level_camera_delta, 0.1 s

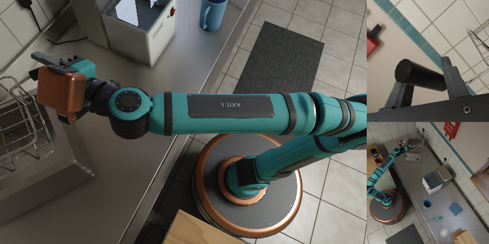R -277 443 313, -88 1 47, -22 87 -43, 37. Camera 1744, 5 92 40, 100 -6 0

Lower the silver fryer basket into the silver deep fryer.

R500505500498500503494
